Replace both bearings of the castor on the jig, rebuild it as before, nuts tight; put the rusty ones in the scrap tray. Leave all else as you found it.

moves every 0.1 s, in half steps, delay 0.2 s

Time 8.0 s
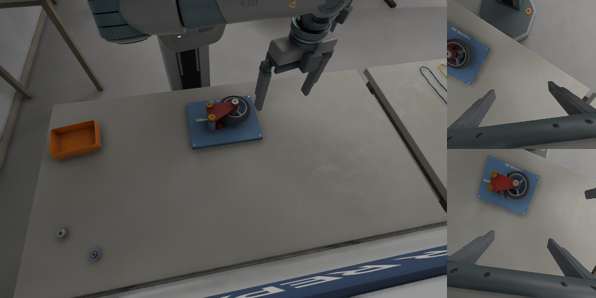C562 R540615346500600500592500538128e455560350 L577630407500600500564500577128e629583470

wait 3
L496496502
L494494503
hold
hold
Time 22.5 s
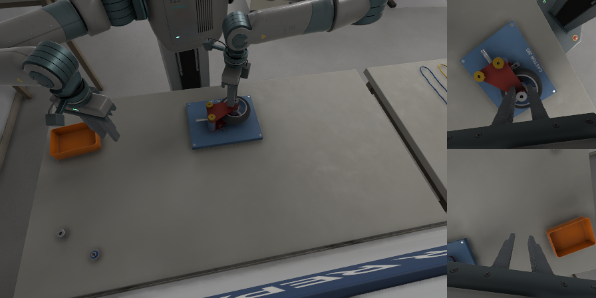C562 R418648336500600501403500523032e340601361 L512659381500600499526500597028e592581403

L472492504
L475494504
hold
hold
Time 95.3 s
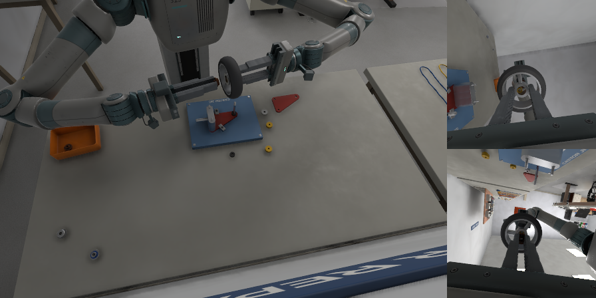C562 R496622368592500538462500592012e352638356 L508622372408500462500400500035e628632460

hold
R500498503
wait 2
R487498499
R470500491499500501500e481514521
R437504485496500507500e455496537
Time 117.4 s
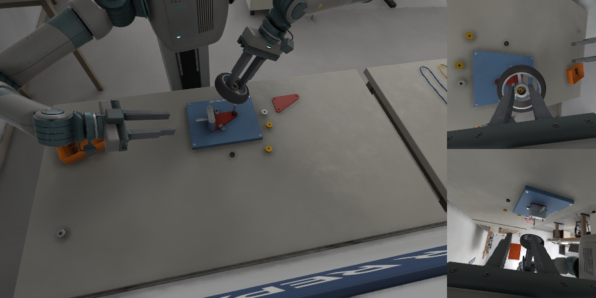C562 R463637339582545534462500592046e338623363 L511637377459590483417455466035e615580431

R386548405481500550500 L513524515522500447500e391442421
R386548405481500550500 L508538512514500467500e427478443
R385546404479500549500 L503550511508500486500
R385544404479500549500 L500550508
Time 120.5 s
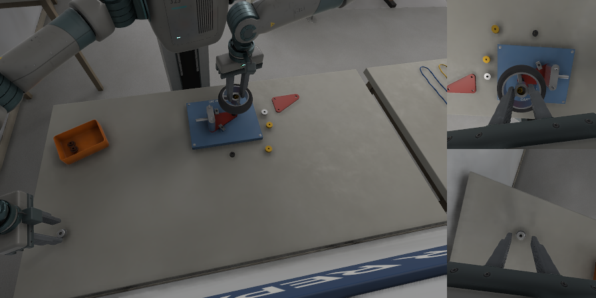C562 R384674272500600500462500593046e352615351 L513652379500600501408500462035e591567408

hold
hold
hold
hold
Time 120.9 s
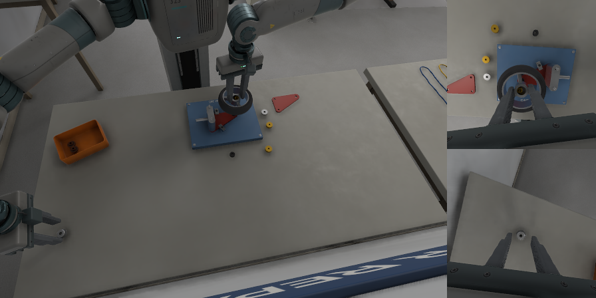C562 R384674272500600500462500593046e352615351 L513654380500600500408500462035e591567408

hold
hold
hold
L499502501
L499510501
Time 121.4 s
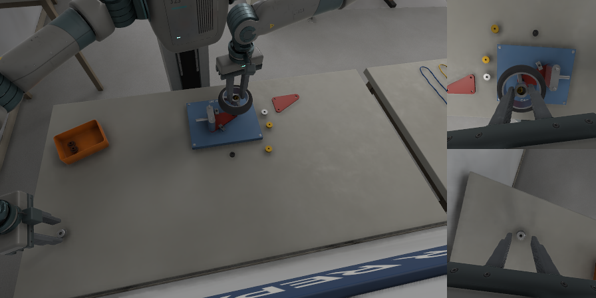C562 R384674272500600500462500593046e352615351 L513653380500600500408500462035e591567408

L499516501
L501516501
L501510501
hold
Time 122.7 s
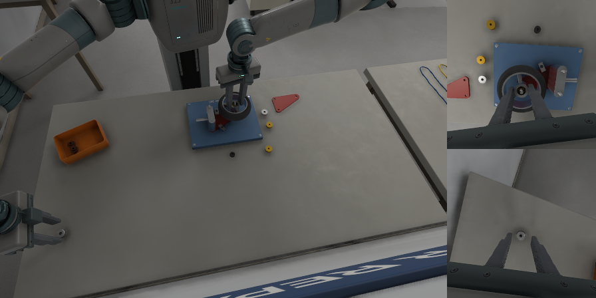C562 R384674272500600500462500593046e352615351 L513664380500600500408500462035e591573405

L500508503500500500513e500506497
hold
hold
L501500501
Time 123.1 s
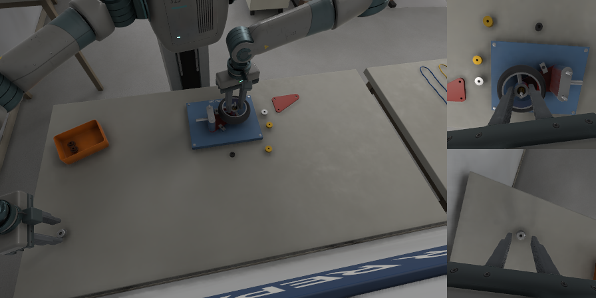C562 R384674272500600500462500593046e352615351 L513668379500600500408500462048e590576404

hold
hold
hold
R501506501500498500478
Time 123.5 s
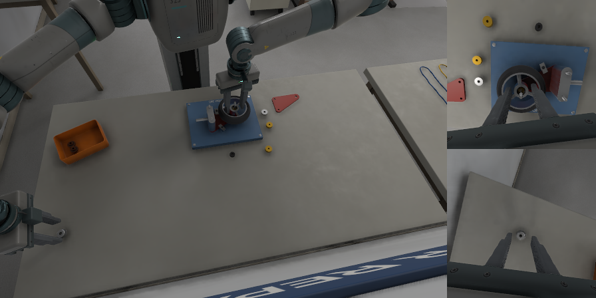C562 R384674272500600500462500593046e352615351 L513668379500600501408500462048e590575404

R501518499
R501526499
R500526500
R500516500
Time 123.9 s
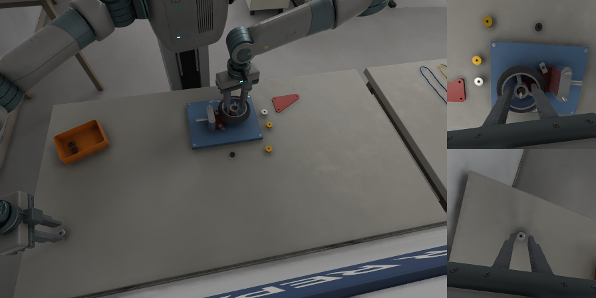C562 R384676272500600500461500592024e352616351 L513668379500600501408500462048e590575404

hold
hold
hold
R502498504500500500476
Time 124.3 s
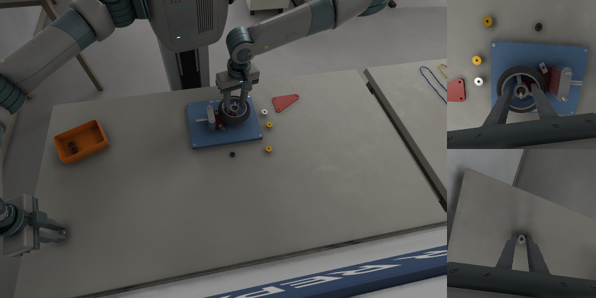C562 R384680271500600500461500592024e352617350 L513668379500600501408500462048e590575404

hold
hold
hold
hold
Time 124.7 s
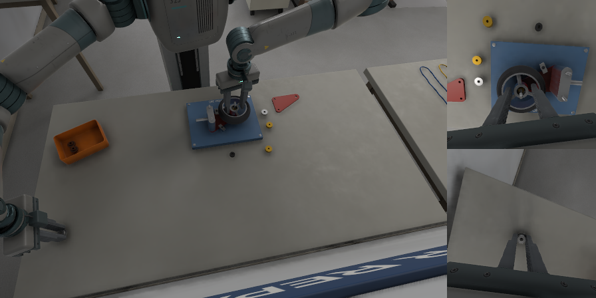C562 R384680271500600500461500592019e352617351 L513668379500600501408500462048e590575404

hold
R500484503 L500488503
R504470504 L500472503
R516444515 L500448503
R535426530501500499500 L502428504499500501482
R564422554504500490500 L506414503
R589430575509500481500e489480506 L510410501496500507500
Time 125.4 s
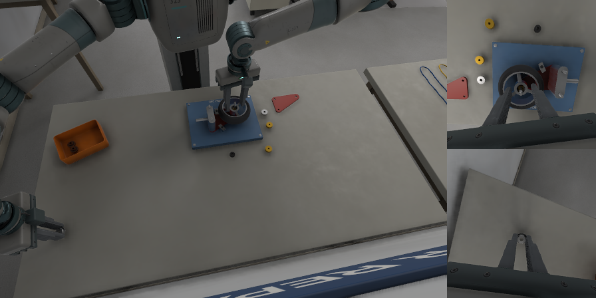C562 R386674272500600500461500592019e352616351 L513662379500600501408500462042e590573405

R608440589512500470500 L508418500488500527500e568492568
R615444596517500461500 L503428497478500553500e614534600
R621444599520500455500e484506515 L501432496470500573500e643576628
R624446599521500454500 L503434494468500585500e644612645
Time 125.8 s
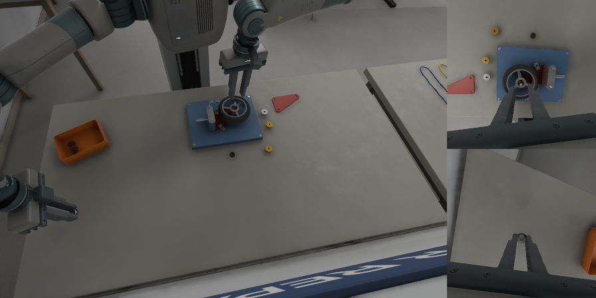C562 R400663285511599504462501592019e349612353 L514648379491600496408490462030e595567412

R623446597520500455500 L501432493467500589500
R620446597520500455500 L503428494465500588500
R615444596518500454500 L504426496465500588500
R612444593518500454500 L507426498465500585500
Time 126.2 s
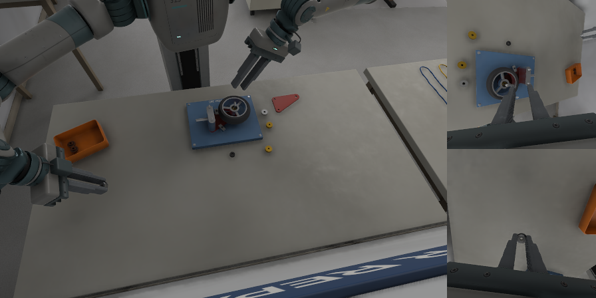C562 R421654302536592515462500592019e345613356 L514636378445581478426441469030e619583436

R601450583517500458500 L508432497469500578500e536620605
R589456572517500464500e495510506 L510438495473500568500e517604573
R580460564514500467500 L508444494477500560500
R585456568514500467500 L501444493479500555500
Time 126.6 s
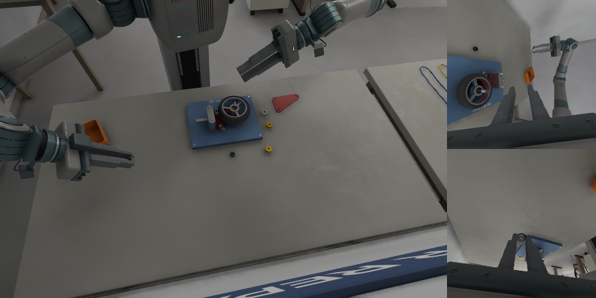C562 R440645317557578523462500592019e342616358 L515624377415540465463408485030e630606460

R598450580514500461500 L491442492481500550500
R608442589517500458500 L480452489484500537500
R612440593518500454500e506526500 L473472488491500522500e482560467
R612436593519500453500e510528495 L473488491e486534468
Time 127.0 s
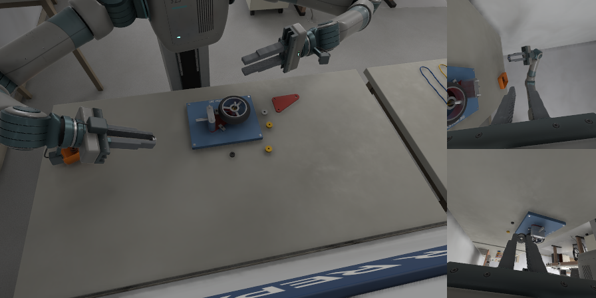C562 R455637330572563530462500592019e342618359 L516614376408507462493400498030e631623466

R612438593519500453500e517534491
R611436595518500454500e525542485
R610436594518500454500e536550479
R610436594518500454500e547556473
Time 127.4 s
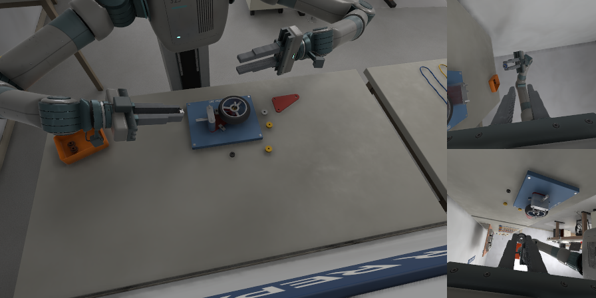C562 R475627346585538536462500592019e343622359 L512612374408500462499400500030e628630462

R610438591518500457500
R602444584516500463500
R595452574510500471500
R576468557506500481500
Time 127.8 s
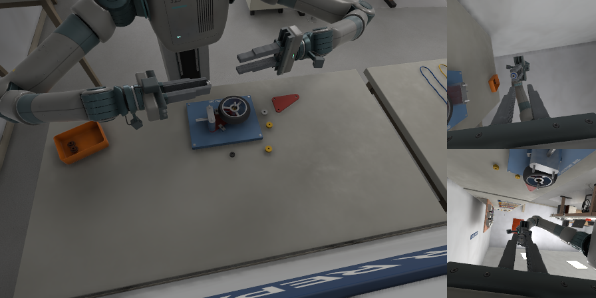C562 R493616362592511538461500592019e350630355 L512612374408500462499400500030e628630462

R555482538e550496467
R532492519e528490479
Re512492490
hold
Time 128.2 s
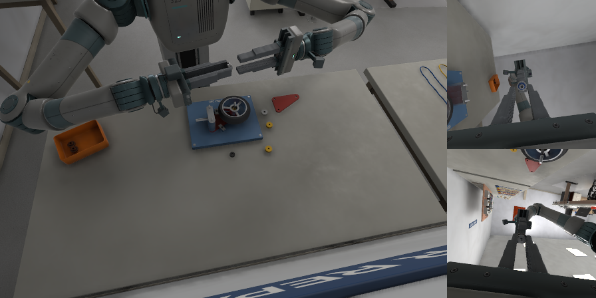C562 R506611371592500539461500592019e362635348 L512612374408500462500400500030e628630462

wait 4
R499500501
hold
hold
hold
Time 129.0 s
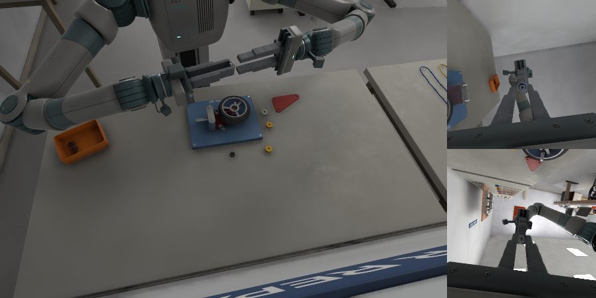C562 R507611372592500539461500592019e363634347 L512612374408500462499400500030e628630462

L490498496501500501490
L483496492
L476496491
L477496492
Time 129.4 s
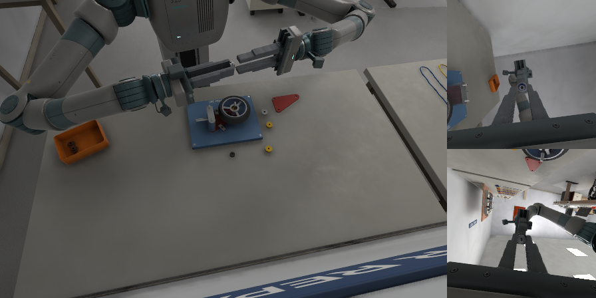C562 R507611372592500539461500592019e363634347 L511612374408500462500400500019e628630462

L484498496
hold
L497498500
hold
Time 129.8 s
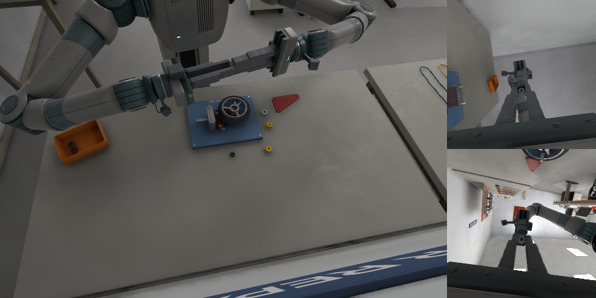C562 R507611372592500539461500592019e363634347 L508612372407500462500400500020e628629458

L497498500500500500481
hold
hold
hold
hold
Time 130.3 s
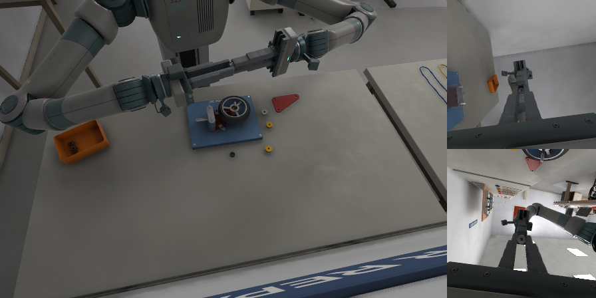C562 R507611372592500539461500592019e363634347 L508612372407500462500400500012e628629457

hold
R499500504500500500516
hold
hold
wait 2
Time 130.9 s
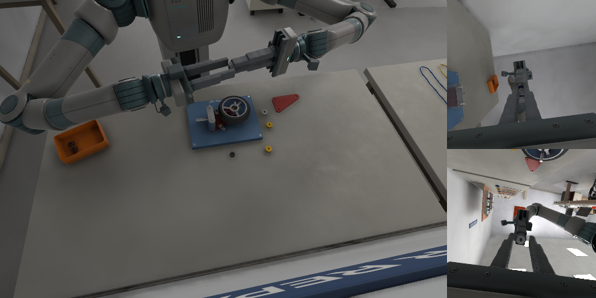C562 R507612372592500539461500592035e363634347 L508612372407500462500400499012e627629457

hold
R489498498 L507504507
R476498494499500501500 L516512512501500493500
R454504485492500506500 L513530515509500476500e510458512
R436510478485500510500 L505546515517500456500e513424495
R415522468470498521500 L498562514524502435500e503408462
R397536461452494537500 L496574513531500420500e487410425
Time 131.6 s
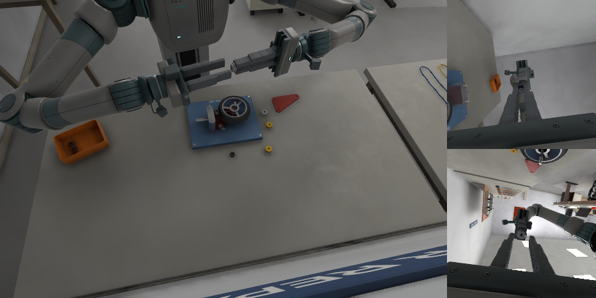C562 R503612370592502539461501592035e359634349 L510614373408505462496400498012e628628460

R384544455438490549500 L502578510536500411500
R377550454433486555500 L507578510538496407500
R372552452431480556500e468428517 L510574512536498405500
R368552451434474559500e487440505 L513572515536498405500
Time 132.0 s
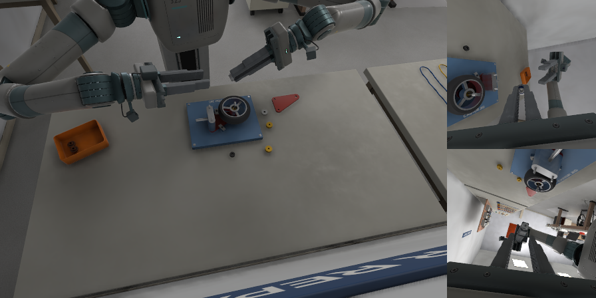C562 R487617364589528537458516589035e348624355 L509626375419549468455413482012e628612450

R367550450436470560500e501448496 L515570516536498405500
R365548448440466562500e510454490 L519566518536498405500
R365546448444462563500 L518562516531500420500
R365542448447460566500 L512562514523500440500
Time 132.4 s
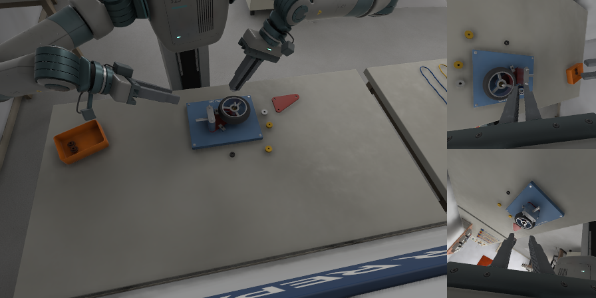C562 R465627355568568529438532572035e343613357 L511639377459590484417456465012e614589425

R365542448453458568500 L508558512513500466500
R368540448457456570500e518476484 L505552510
R379544454467460559500e504474498 L503536506501500496500
R398552463478470545500e485488513
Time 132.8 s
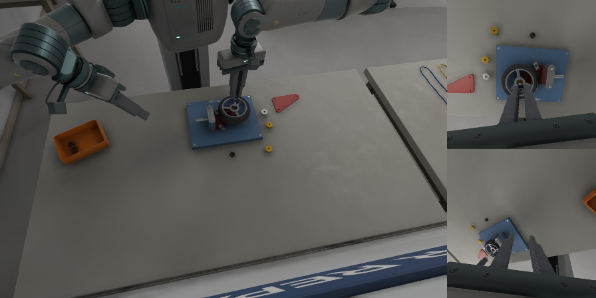C562 R440635345532594513414524545035e345607356 L513651379498600499408498461012e595578407

R430554476487482529500
R460548487
R487530496
hold
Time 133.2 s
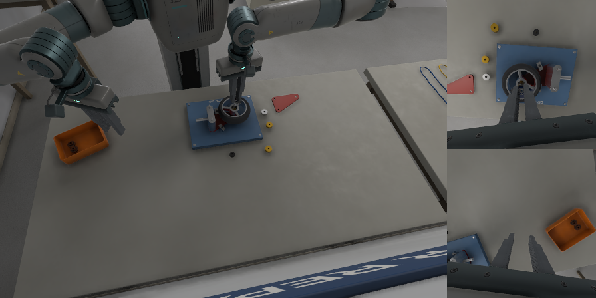C562 R422643337503600501403502525035e343604357 L513655380500600500408500461012e594580405

hold
hold
hold
hold
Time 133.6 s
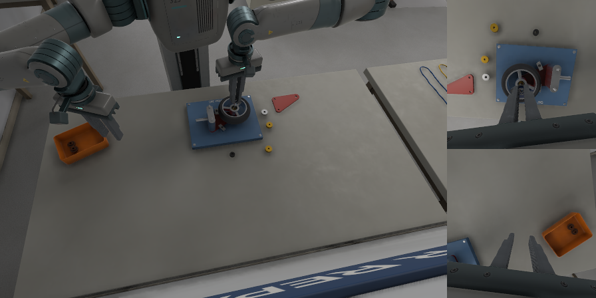C562 R420647337500600500403500523035e342606358 L513655380500600500408500461012e594580405

hold
R503498503
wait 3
L500504503
L502508504500502500500
L502512504
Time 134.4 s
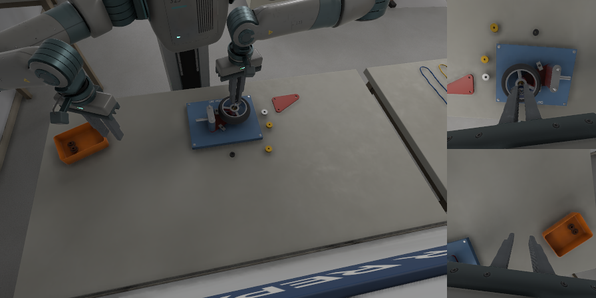C562 R420648337500600500403500523035e342606358 L513655380500600500408500461012e594580405

L503510503
L501508501
hold
hold
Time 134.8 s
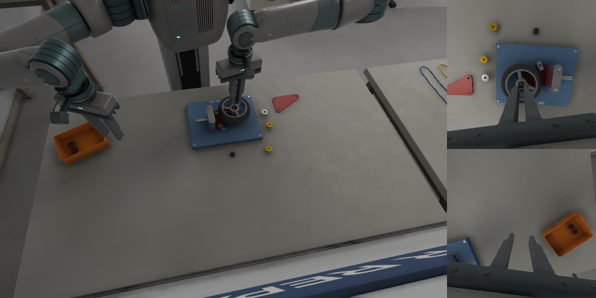C562 R420648337500600500403500523035e342606358 L513657380500600500407500462012e594581404

hold
L500506503
L500514503
L500520503
L501520501
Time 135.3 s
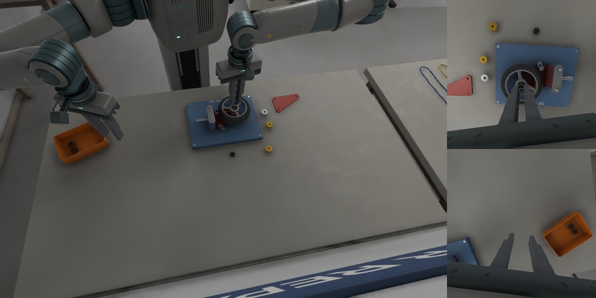C562 R420648337500600500403500523035e342606358 L513658380500600500407500462012e594582404

hold
hold
L500500503
hold
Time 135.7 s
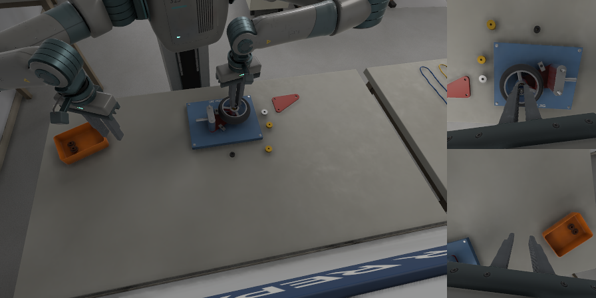C562 R420648337500600500403500523035e342606358 L513662380500600501407500462012e594584404

hold
L501506501
L501514501
L501522501
L500524503
L500522503
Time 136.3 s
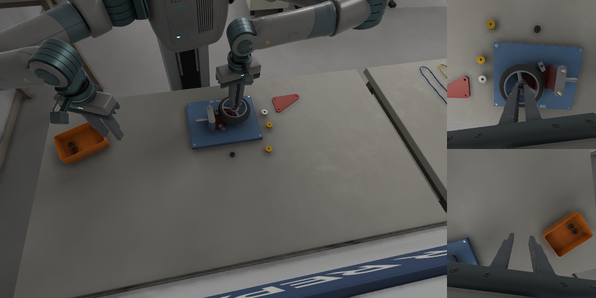C562 R420648337500600500403500523035e342606358 L513663380500600501407500462012e594585403

L500522503
L501530501
L501536501
L501536501
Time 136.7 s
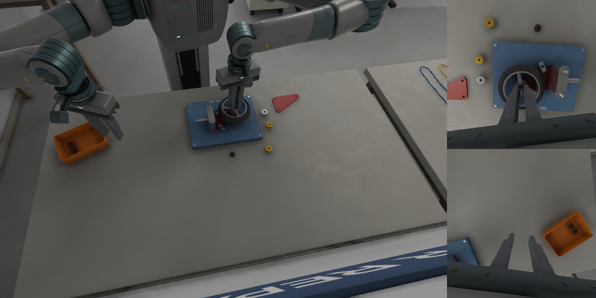C562 R420647337500600500403500523035e342606358 L513665380500600500407500462012e594587403

L501536501
hold
hold
L500522503
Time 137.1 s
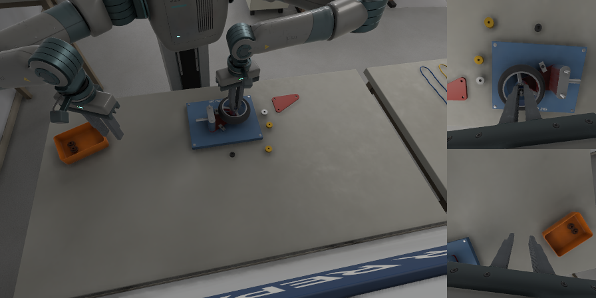C562 R420647337500600500403500523035e343606358 L513666380500600500407500462012e594587403

L500512503
L500502503
L500492503
L500490503
hold
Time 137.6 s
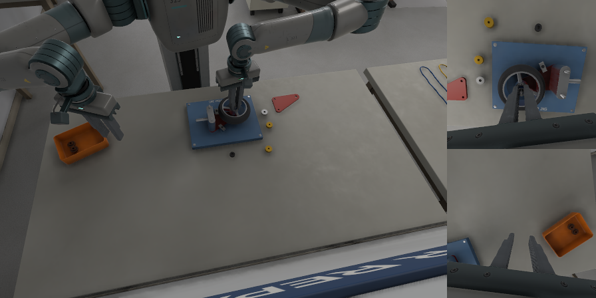C562 R420648337500600500403500523035e343606358 L513666380500600500407500462012e594587403

hold
hold
hold
hold
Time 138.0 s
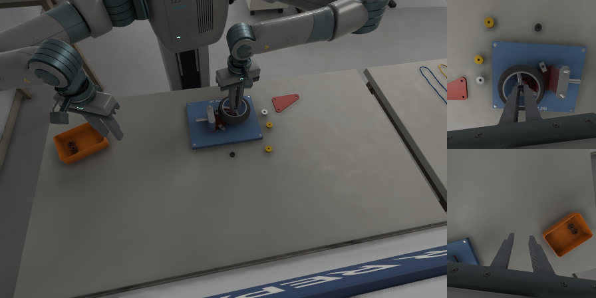C562 R420647337500600500403500523035e342606358 L513665380500600500407500462012e594587403

L501498501
L501500501
hold
L500498503500500500514
hold
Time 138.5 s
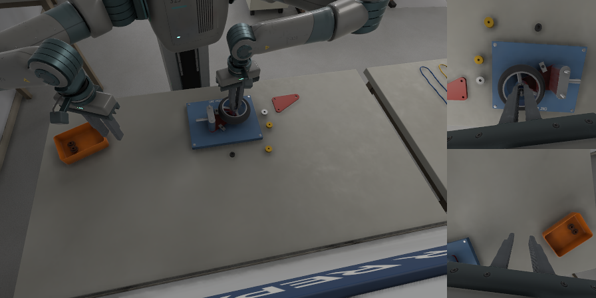C562 R420647337500600500403500523035e342606358 L513666380500600500407500462012e594587403

L500500503
hold
hold
hold
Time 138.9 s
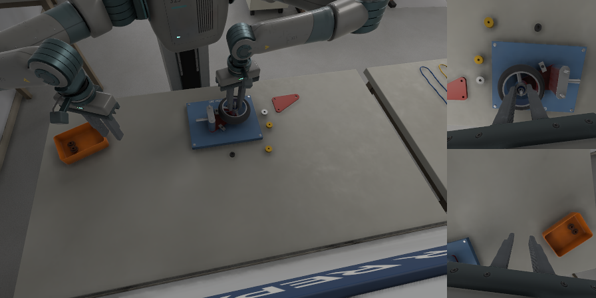C562 R420647337500600500403500523035e342606358 L513666380500600500407500462026e594587403

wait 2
R516502504 L501486501
R533506503 L501470501
R565516503 L506446503499504501500
R595524504 L517434508499514501500
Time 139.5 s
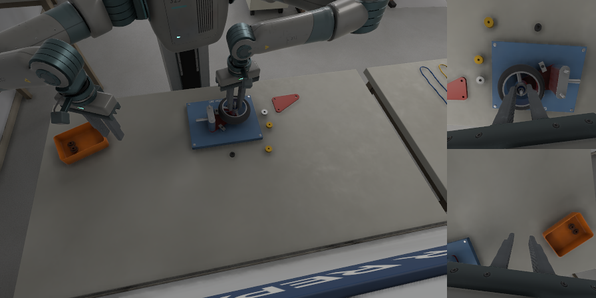C562 R421648337500600500403500523035e343606358 L513665380500600501407500462026e594587403

R623532505e600512424 L553442522500546500500
R640536505 L593466535500580500540
R646536504e623492429 L619500545500606500540e600536595
R646536504e628494436 L628530548500614500540e601564602
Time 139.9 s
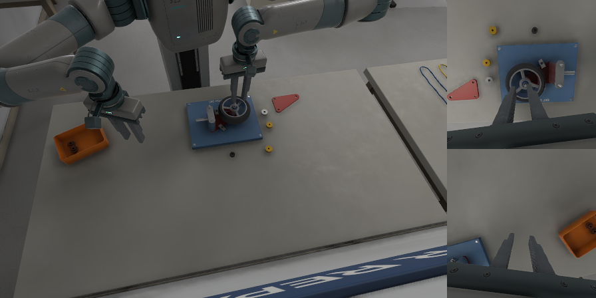C562 R438653337500600500403500523035e355608348 L518655381500600500403500477027e597582407

R640536505e628500444 L621552546500616500530e592582601
R637538505e631516450 L613566542500614497500e582586600
R636538503 L603568539500614497500e567574598
R635536505 L592564536500612497500e554554594
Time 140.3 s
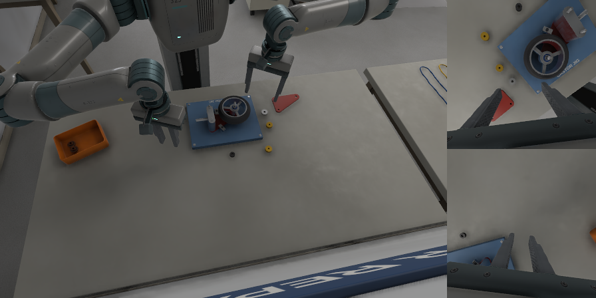C562 R463659338499600500403499523035e377607337 L539660389499600500410499543096e614591425

R637536505 L576554530499606499500
R642538503 L555540523500596500500
R639538503e633518492 L534522513499572499500
R629540502 L516510506500542497500
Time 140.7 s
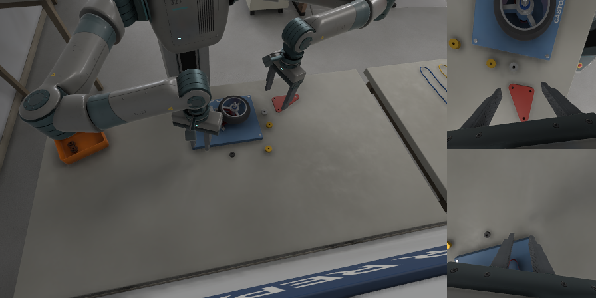C562 R487666339499600501403499523035e401611331 L555671395499600500456500590096e624602442

R602536502
R567534502
R534524502 L496498502500500500500
hold
